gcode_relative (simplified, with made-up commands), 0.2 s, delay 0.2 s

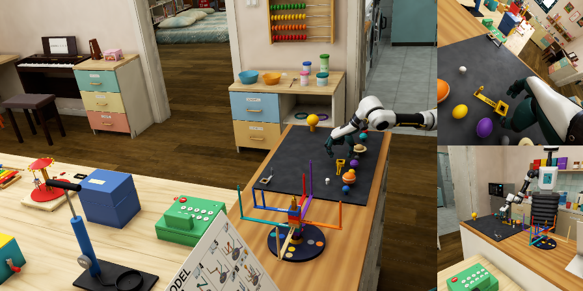R 435 -385 58, 1 0 -100, 90 -44 0, 50, tips 15 15 124, 24 80 126, 7 80 125, -10 40 66, -22 39 60. Base. Camera 933 977 894, -2 -89 -46, -99 9 -13

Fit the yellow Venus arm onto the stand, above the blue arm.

G91 G1 X-0.8 Y-0.2 Z-12.8 A0.0 B0.0 C0.0 S40.0
M100 (thumb) 0.0 2.5 0.0
M100 (index) 0.0 -3.5 0.0
M100 (middle) 0.0 -2.4 0.0
